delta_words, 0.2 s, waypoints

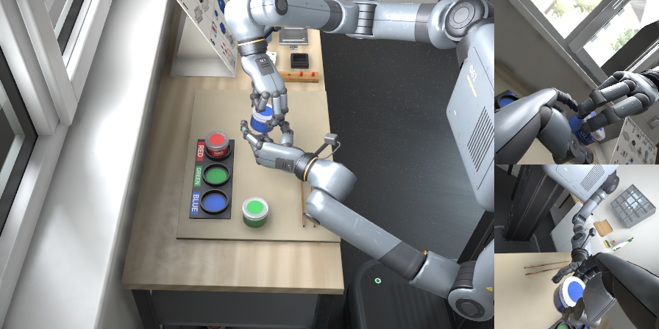R 38 872 906, -15 98 -10, 56 0 -83, 52, tips 16 11 124, 27 81 124, 6 79 124, -13 42 57. L 34 907 895, -27 7 96, 96 4 26, 47, tips 16 -3 123, 27 -89 125, 6 -44 75, -13 -40 67. Camera 1818, 0 76 65, 100 0 0

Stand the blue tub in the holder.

R right 0 close 15t504529495i499484498m500486497r500501499 L right 0 close 29t501486500i499516500m500500500r500500500
